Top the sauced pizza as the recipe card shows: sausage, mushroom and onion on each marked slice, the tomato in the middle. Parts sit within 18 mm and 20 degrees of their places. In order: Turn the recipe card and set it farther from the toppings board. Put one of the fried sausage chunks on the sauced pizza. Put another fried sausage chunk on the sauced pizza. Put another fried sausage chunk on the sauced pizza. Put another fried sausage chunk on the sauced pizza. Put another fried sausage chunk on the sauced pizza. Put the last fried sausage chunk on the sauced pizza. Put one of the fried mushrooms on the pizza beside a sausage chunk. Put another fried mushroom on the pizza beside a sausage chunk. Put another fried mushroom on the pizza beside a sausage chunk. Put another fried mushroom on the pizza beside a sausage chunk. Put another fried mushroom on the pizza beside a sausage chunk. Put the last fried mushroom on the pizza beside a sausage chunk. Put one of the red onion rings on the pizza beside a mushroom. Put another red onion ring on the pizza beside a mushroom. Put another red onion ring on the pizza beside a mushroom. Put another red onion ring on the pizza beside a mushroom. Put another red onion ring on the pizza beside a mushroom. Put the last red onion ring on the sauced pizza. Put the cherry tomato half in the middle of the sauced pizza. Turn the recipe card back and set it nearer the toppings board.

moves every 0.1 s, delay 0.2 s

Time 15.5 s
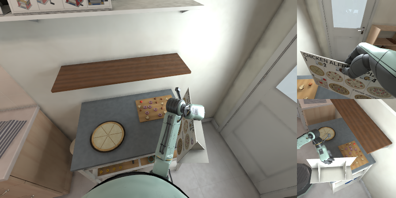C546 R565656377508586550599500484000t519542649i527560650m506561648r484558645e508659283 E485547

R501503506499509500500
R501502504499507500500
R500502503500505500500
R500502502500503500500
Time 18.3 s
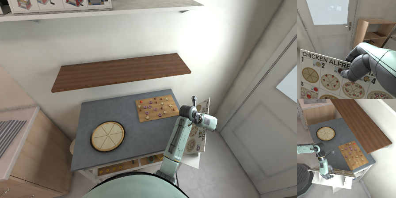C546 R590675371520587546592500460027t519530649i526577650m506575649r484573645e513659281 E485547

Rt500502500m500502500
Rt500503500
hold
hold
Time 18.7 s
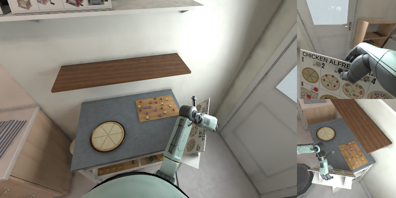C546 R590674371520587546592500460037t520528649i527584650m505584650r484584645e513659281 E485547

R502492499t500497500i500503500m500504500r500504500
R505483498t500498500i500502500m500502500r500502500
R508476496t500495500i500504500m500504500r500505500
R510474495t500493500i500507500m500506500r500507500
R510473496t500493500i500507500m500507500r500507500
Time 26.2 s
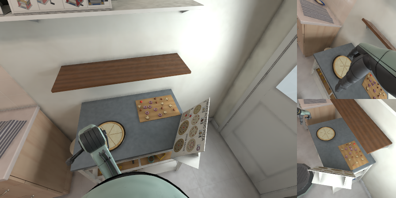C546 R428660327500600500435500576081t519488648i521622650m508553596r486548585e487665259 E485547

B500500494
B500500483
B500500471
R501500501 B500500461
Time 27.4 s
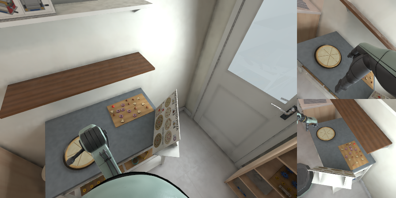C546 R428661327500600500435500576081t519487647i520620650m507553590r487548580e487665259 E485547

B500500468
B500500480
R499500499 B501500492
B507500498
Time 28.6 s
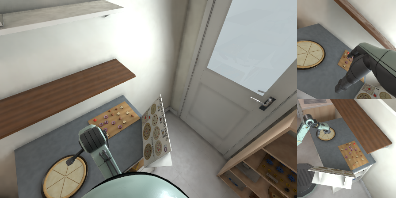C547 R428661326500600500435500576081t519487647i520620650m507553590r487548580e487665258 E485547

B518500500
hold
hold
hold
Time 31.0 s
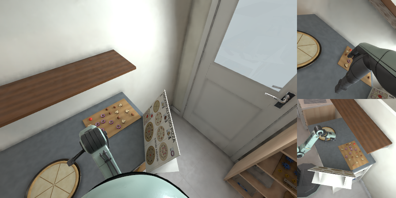C546 R428662327500600500435500576081t519487647i520620650m507553590r487548580e488665258 E485547

R500520500e500520500
R500517500e499520502
R500512500e496519505
R500507500e497511504
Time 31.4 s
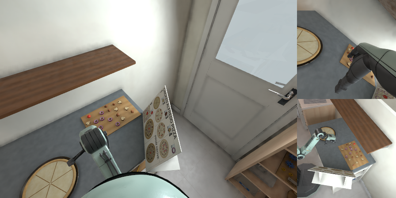C546 R428662327500600500435500576081t519487647i520620650m507553590r487548580e488665258 E485547

hold
hold
hold
hold
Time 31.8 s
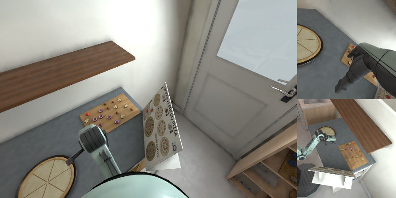C546 R428660327500600500435500576081t519487647i520620650m507553590r487548580e487665259 E485547

hold
E508501
E531505
E564511
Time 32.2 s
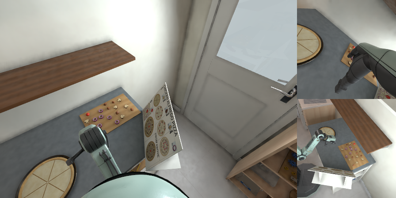C546 R428660327500600500435500576081t519487647i520620650m507553590r487548580e487665259 E485547

E595517
E613520
E614520
E598517
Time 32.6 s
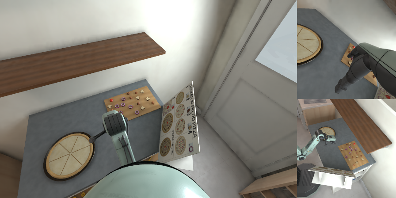C549 R457660344500600500460500592081t519487647i520620650m507553590r487548580e494664262 E502550

E566511
hold
hold
hold
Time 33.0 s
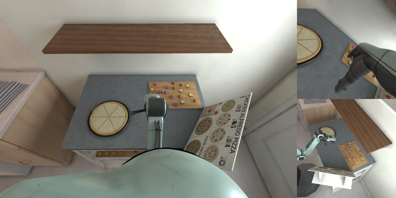C553 R503659353500600500498500600081t519487647i520620650m507553590r487548580e505663263 E524553

hold
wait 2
R503501503t500501501i499501500
R507502508t500504501i499497500
R512503514t501508501i500494500
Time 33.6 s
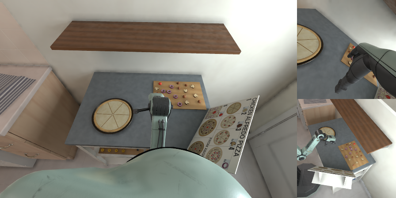C553 R506659353500600500501500600081t519487647i520620650m507553590r487548580e506663263 E526554

R518504519499500499500t500510501i500491500
R525504525499501499500t500511501i500491500
R531505529i500490500
R537505530500501499500t500505499i500490497
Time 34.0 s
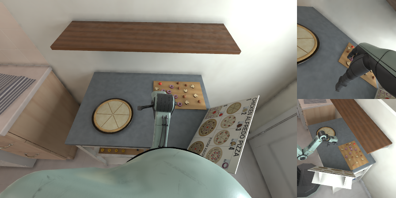C553 R511660358501600499501501600071t520493648i519613650m507553590r487548580e508663268 E526554

R541505530500501499500t500503498i500489491
R545503528t500506499i501490486
R546503526500501500500t500508499i502491484
R547502523500502500500t500509495i502491489
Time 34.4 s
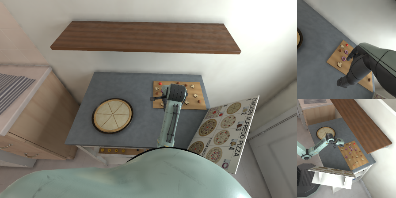C553 R527662371501600498502502600054t520503649i519599646m507553590r487548580e513659279 E526554

R549501520501502499500t500510488i501496495
R550500517501502499500t502511482i501497499
R550499514501502500500t502510485i500497500
R551498512502502500500t502510492
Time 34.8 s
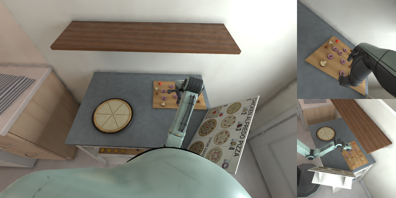C553 R548663382501600497504503600036t520515644i522587631m507553590r487548580e523654288 E526554

R552498509t499501502i500497499m500500499r500500499
R549498506501502499500t499497500i500499500r500500499
R546497503501503500500t500499498r500501500
R538497501t501502497r500500501
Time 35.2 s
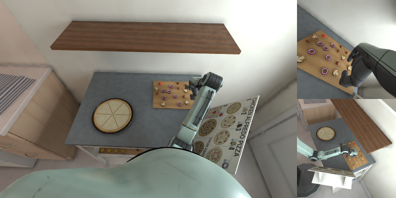C553 R570663387500600498507502600024t522526630i522584630m507553590r487548580e534648295 E526554

R530497500502501499500t501504499m500500501
R520498500502501499500
R512499500t501503499i501496499m500500499r500500498
R506499500t500501500i500500499m501500500r500500499
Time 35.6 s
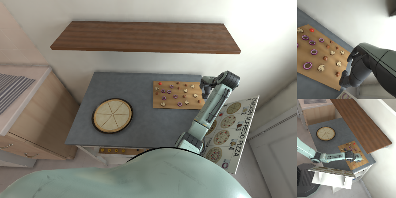C553 R588662388500600499509501600024t522526629i522584631m508553589r487548580e543643297 E526554

Rt500501500i500501500
Rm500500501r500500501
hold
Rt500501500i500499500
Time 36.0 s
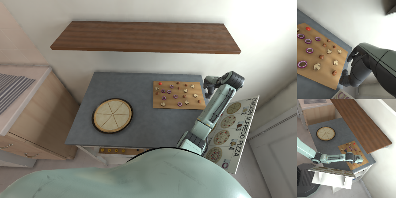C553 R591661388500600500510500600021t522528629i523583630m508553589r487548579e545642297 E526554

R499502498
R499505496t500503499i500497499m500500499r500500499
R500511496t500501500i500499500m500499500r499500500
R500518498t500501500i500499500m500499500r499500500
R499525499t500504499i500496499m500500498r500500498
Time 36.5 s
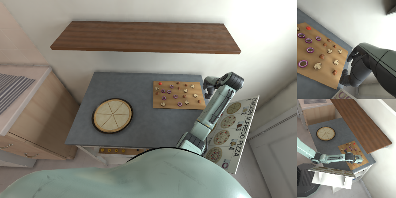C553 R591663387500600500510500600019t522529628i523583630m508553590r487548580e544643296 E526554

R499528499t500502500i500499500m500501500r501500500
R500526499t500502499i500497499m500500499r501500500
R500522499t500499501i500501501m500500501r500500501
R500514500m500500501
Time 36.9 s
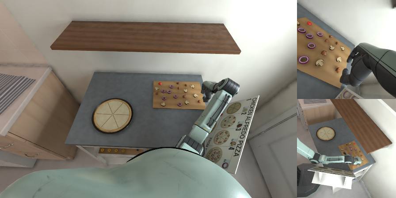C553 R591673387500600500510500600014t522533628i523580629m508552588r486548578e542646294 E526554

R500509500
hold
hold
R500500500
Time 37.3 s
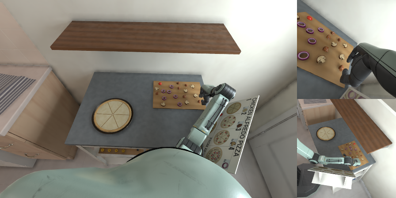C553 R591680387500600500510500600016t522532629i523581630m508552589r487548579e541647292 E526554

hold
R500502501
R500509503502500500500
R500517505503500500500
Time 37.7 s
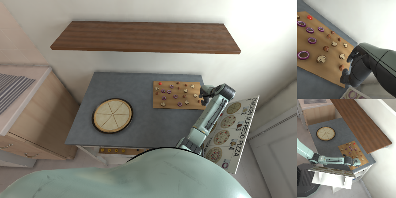C553 R591680387500600500510500600016t522532629i523581630m508552590r487548579e541647292 E526554

R500520503
R500518501
R500515500501500499500
R500511500
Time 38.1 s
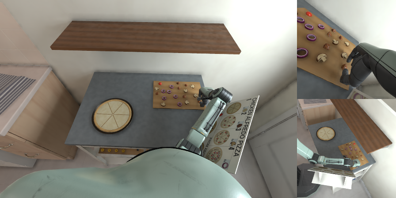C553 R591687388500600502510498599016t522532629i523581630m508552590r486548579e540648291 E526554

R500506500
hold
hold
R500503500
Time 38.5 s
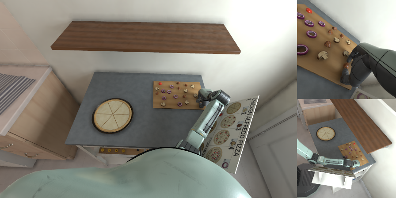C553 R591690389501600504510496599016t522532628i523581630m508552590r486548579e540649291 E526554

R499501500t500501501i500499501
Rt500505501i500495501
Ri500495500
Rt500504500i501495500
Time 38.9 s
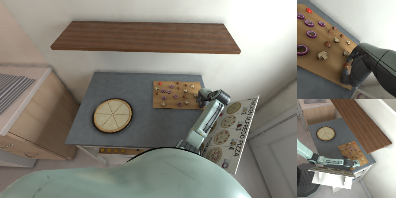C553 R591690389501600503510497599015t522532629i523580631m508552590r486548579e540649290 E526554

Ri501495500
Ri501495500
Rt500497500i500499500
Rt500498499i500500499m500500498r500500499
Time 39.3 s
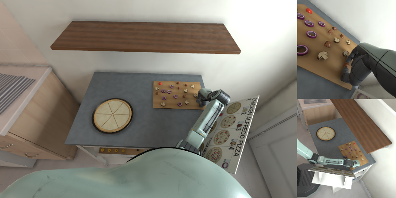C553 R591690389501600504510496599008t522537629i524574631m508552590r487548579e539649290 E526554

Rt500500499i500499499m500500497r500500498
Rt500502500i500498500m500500497r500501497
Rm500500497
hold
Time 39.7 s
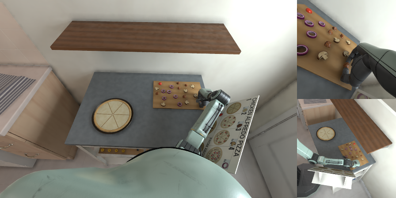C553 R591690389501600503510497599009t522535628i524573630m508553587r487548578e539649290 E526554

R500501500
R500498500
R500494500
R501488500
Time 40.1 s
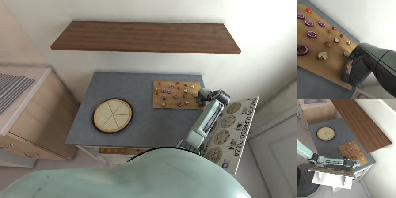C553 R591690389501600503510497599008t522536628i524573631m508553585r486549576e539649290 E526554

R500483500
R500482500
R500483500
R500490500
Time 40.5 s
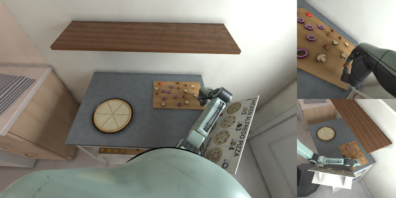C553 R591684388501600504510496599008t522536629i524573631m508553585r486549576e540648291 E526554

hold
hold
R497496500498500501500
R493493500496501501500
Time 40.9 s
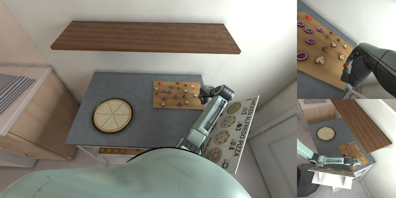C553 R591681388501600503510497599008t522536629i524573631m508553585r486549576e540648291 E526554

R485492500
R475493499
R464495498
R456496497
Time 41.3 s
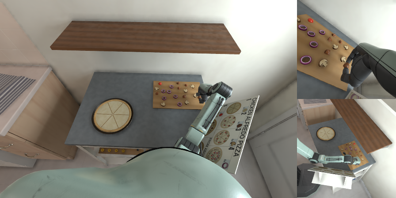C553 R586678388500600500511500599008t522536629i524573631m508553585r486549576e539647292 E526554

R451499497
R449500497500501500500
R448500497
R448500497
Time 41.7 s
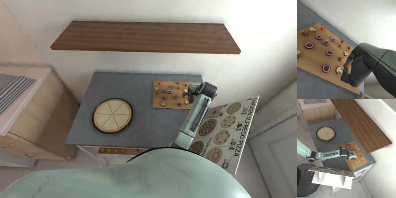C553 R566677387500600500511500599008t522536629i524573631m508553585r486549576e530653288 E526554

R448500497499500501500
R448500497499501501500
R448500497
R448501496
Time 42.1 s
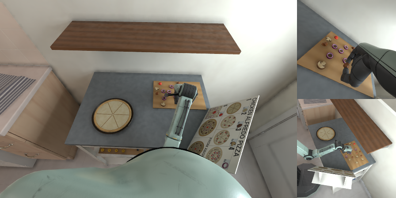C553 R543677386500600500512500599008t522536629i524573631m508553585r486549576e519657283 E526554

R448500497
R448500497500501501500
R448500497
R448500497
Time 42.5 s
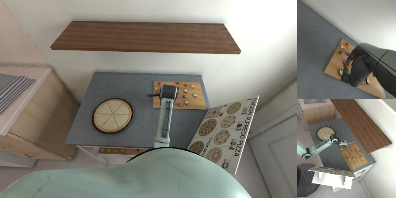C553 R520677384500600500513500599008t522536629i524573631m508553585r486549576e510660279 E526554

R448500497500500500500
R448500497
R448500497
R448500497500501501500
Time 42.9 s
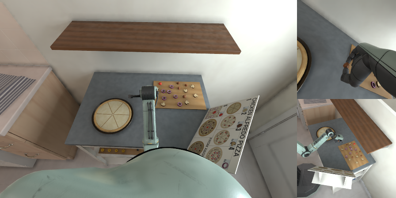C553 R496677383501600500515500599008t522536629i524573631m508553585r486549576e503660277 E526554

R448500497
R448500497
R448500496
R448500496
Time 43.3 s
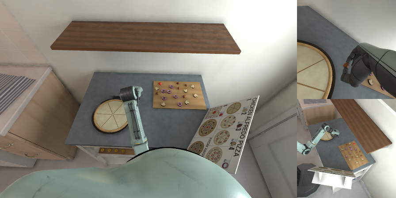C553 R473677381500600500516500599008t522536629i524573631m508553585r486549576e496660278 E526554

R448500497500501501500
R448500497
R450502497
R453505497500500500500
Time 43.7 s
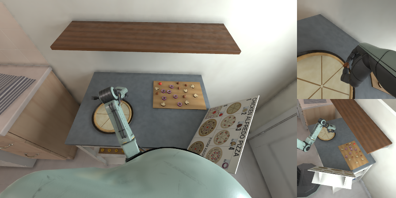C553 R450677380500600500517500599008t522536629i524573631m508553585r486549576e488658281 E526554

R460509497
R469513498
R482518499500501501500
R493519500
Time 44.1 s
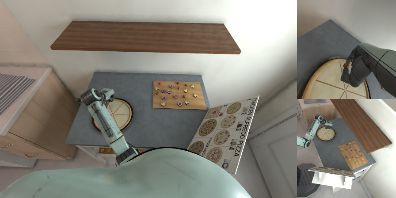C553 R431680378501600500517500599008t522536629i524573631m508553585r486549576e478654284 E526554

R500516499
R501510499r500500499
R500505500i500499500
R500502500t500499500i500501500r500500501
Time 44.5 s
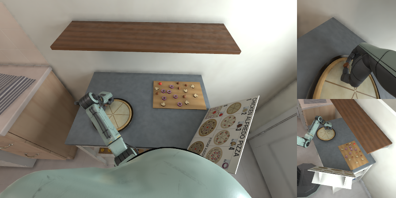C553 R427687378500600500518500598008t522536629i524573631m508553585r486549576e477654283 E526554

R500501500r500500501
Rt500498500i500501500
Rt500498500i500502500
Rt500498500i500503500
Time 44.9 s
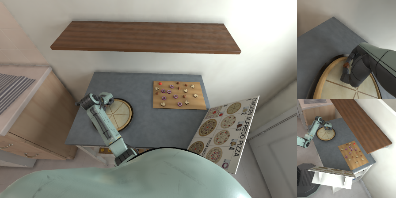C553 R427689378500600500518500598009t522535629i524574631m508553585r486549577e478654282 E526554

R500499500t500499500i499504500m500500502r500500501
R500495500t500501500m500500503r500499502
R501489500m500500504r500499503
R504482501
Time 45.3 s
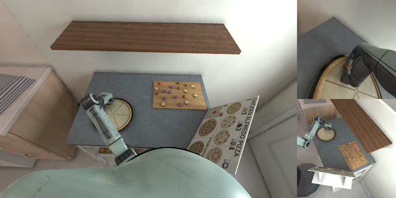C553 R427688378500600500518500598013t522533629i524577631m508552586r486549577e478654282 E526554

R509477501500501500500t500499500i500502499
R524479503500505500500t500498500
R539486506499508499500
R549492507499509499500
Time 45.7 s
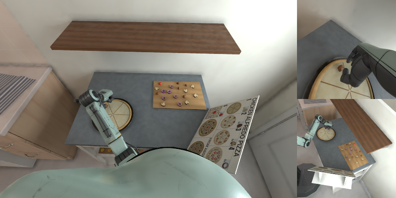C553 R429681379499600500519500598013t522534629i523579631m508552589r486548580e477654284 E526554

R552496508500510500500
R553499507500511500500
R553501507500511499500
R553500507500511499500
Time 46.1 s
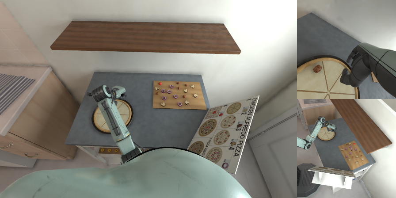C553 R452677382499600500534500594015t522532629i523580630m508552589r486548580e483655284 E526554

R553500507500510499500
R553500508500510499500
R553500508500511499500
R553500508500511499500
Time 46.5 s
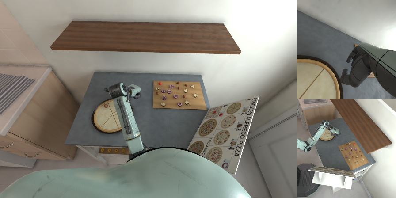C553 R476677385500600500548500588015t522532629i523580630m508552589r486548580e491657284 E526554

R553500508500510500500
R553500508500510500500
R553500507500511499500
R553500507500511499500
